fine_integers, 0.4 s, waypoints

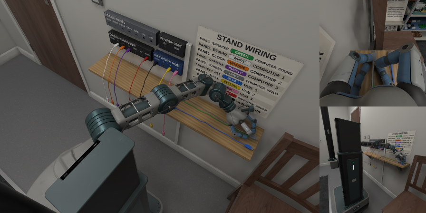R -454 -609 802, -79 0 -62, 44 70 -56, 22, tips 0 -14 157, 21 0 125, 0 27 158, -27 0 158. Base. Camera -399 66 1693, 35 -50 -80, -82 -58 0
-45415,-60871,80187,-8723,-20942,4291,2221,0,-1380,15710,2077,0,12471,0,2741,15789,-2718,0,15769,0,0,0

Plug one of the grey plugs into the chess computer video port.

-45429,-60865,80179,-8724,-20942,4289,1255,0,-1382,15707,2084,0,12464,0,1766,15742,-1744,0,15725,-2,0,-3
